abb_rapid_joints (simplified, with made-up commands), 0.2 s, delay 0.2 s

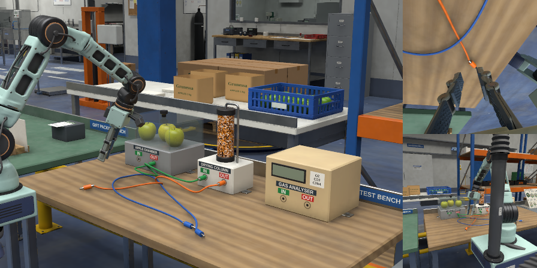R joints 15 26 9 101 14 70 -137, 450 19 135, -22 33 -92, -84 -55 1, 32. Torso joints 286. Base. Camera -739 -1525 651, 72 66 -22, 67 -74 0
MoveAbsJ [15.2,25.5,8.6,100.8,14.4,70.1,-137.1], v10, fine, tool0;
g_MoveTo 31.6;
Set_torso [285.5];
Set_base [0.0,0.0,0.0];

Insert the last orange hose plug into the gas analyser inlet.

MoveAbsJ [9.2,28.5,10.8,105.7,10.1,64.0,-145.0], v200, fine, tool0;
Set_torso [286.6];
